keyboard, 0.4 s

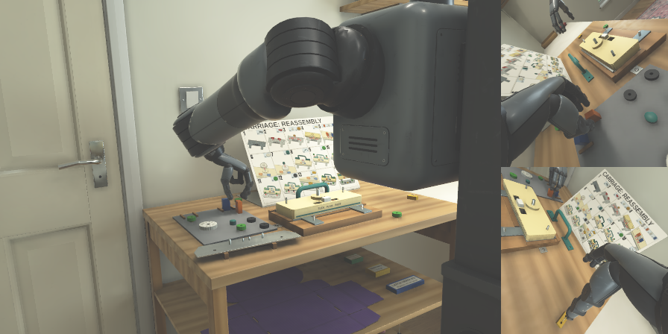R 454 231 1228, 0 100 0, -87 1 50, 96, tips 16 -9 123, 29 103 124, 6 103 125, -18 103 121. L -53 291 1140, -1 100 1, -92 -1 -39, 28, tips 17 -25 123, 26 -69 125, 6 -69 125, -13 -40 67. Base. Camera 356, -1 18 98, 100 4 0

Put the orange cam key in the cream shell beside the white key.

R> x1 L> d3 f15 w2 e1
